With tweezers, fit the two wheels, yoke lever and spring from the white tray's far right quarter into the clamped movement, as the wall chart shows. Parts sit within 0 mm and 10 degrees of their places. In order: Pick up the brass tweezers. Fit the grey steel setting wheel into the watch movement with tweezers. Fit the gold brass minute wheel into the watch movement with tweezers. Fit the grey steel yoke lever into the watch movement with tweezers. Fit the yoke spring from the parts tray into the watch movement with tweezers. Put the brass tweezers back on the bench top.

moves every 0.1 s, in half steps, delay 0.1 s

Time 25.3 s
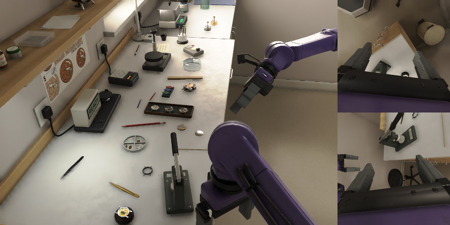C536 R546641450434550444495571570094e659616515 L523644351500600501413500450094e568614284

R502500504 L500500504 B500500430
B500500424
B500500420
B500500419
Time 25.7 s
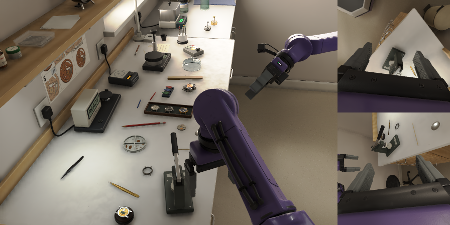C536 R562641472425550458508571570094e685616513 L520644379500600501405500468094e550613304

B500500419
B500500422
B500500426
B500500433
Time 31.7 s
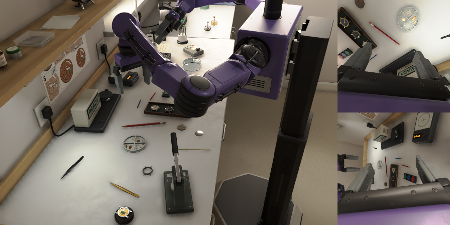C536 R477641585440550438487571569094e583616661 L464644484500600500419500442094e515614422

B500500576
B500500571
B500500564
B500500558
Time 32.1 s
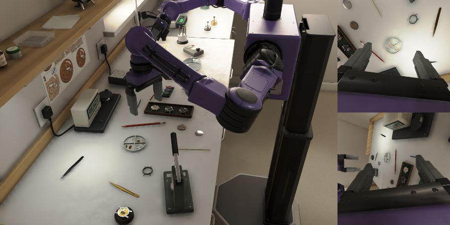C536 R468641557455550426472571565094e554616654 L477644455500600500433500426094e541614406

B500500551
B500500543
R500500504 B500500535
L498498502 B500500526
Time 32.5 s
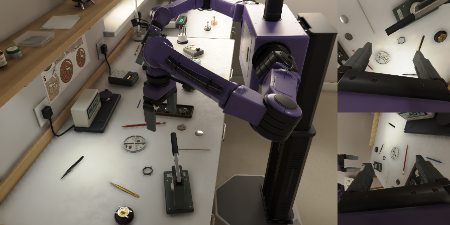C536 R465641535468550420462571560094e533616645 L491644437500600500446500416094e563614398

B500500517
R500500504 L498498504 B500500508
L498500504
hold
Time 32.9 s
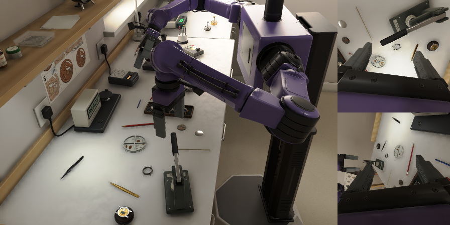C536 R465641529471550418460571558094e530616643 L495644432500600500450500413094e567613397

hold
hold
L463514483
L429528469
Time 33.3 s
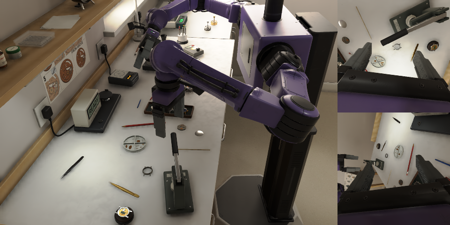C536 R465641530471550418460571558094e530616643 L495644432500600500450500413094e567613397

L396542456500498500500
L382548451
L378550449
L378550447
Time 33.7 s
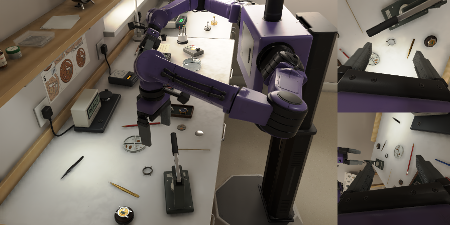C536 R465641530471550418460571558094e530616643 L483649427501600500450501413094e560611399

L378550447
L382546451
L412536464
hold
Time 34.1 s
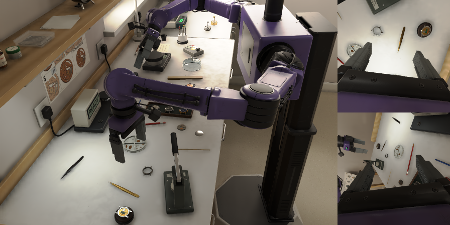C536 R465641530471550419460571558094e530616643 L464657419501600501451501413094e546609406

L478508491
hold
hold
hold
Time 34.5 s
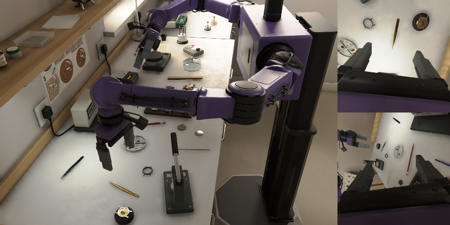C536 R465641530471550418460571558094e530616643 L458659417500600500451501413094e541609409

hold
L500500500500498500500
hold
hold
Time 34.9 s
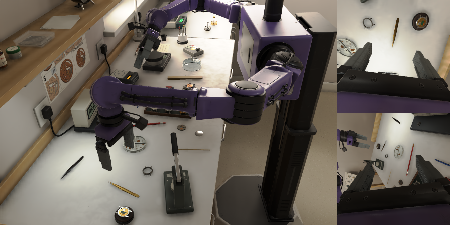C536 R465641530471550418460571558094e530616643 L457659417500600500451500413094e541609409

R500500500500500500460 L502526498500500500460
R500500500500500500460 L502554498500502500460
R500500500500500500460 L504580496500502500460
R500500500500500500476 L504588494500502500482
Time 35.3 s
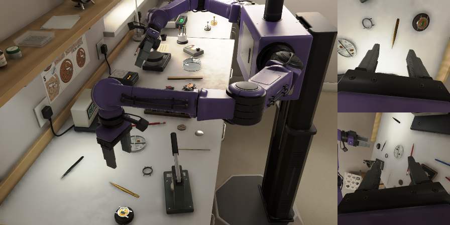C536 R465641530471550418460571558049e530616643 L458663417500600500451500413053e541611408

L504590494500502500500
L506590494
L506590496500502502500
L504586496
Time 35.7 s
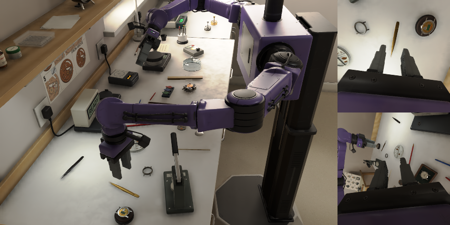C536 R465641530471550418460571558030e530616643 L458677416500600500450500413036e541616408

L504564496500502502500
L502538498
hold
hold
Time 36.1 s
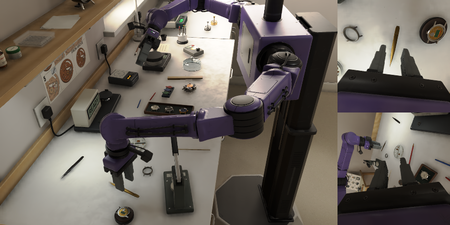C536 R465641530471550418460571558030e530616643 L459687415500600500449500414036e542619407

L500500500
hold
hold
hold
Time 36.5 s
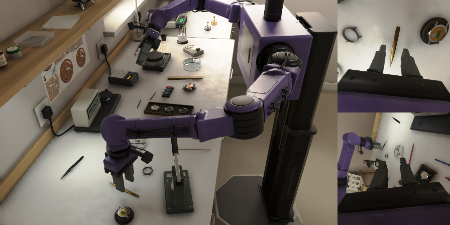C536 R465641530471550418460571558030e530616643 L459687415500600500449500414036e542619407

L500514500
L500528500500498500500
L500536500
L500536500
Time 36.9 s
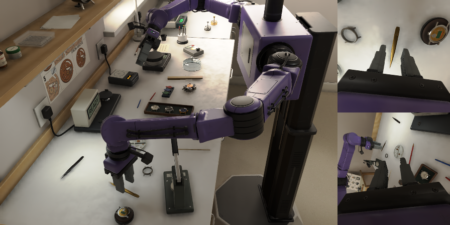C536 R465641530471550418460571558030e530616643 L459689415499600500449500414036e541620407

L500528500
L500522500
hold
L500506500
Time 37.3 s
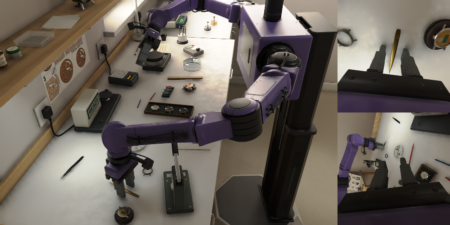C536 R465641530471550418460571558030e530616643 L459694415500600500450500413036e541621408

hold
hold
hold
L500502500
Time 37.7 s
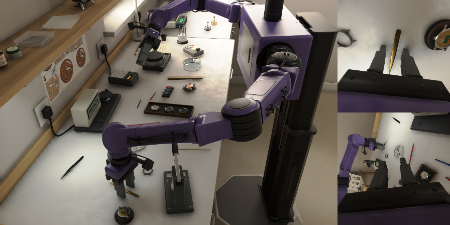C536 R465641530471550418460571558030e530616643 L459694415500600500450500413036e541621408

L500500500
hold
L500500500500500500464
hold
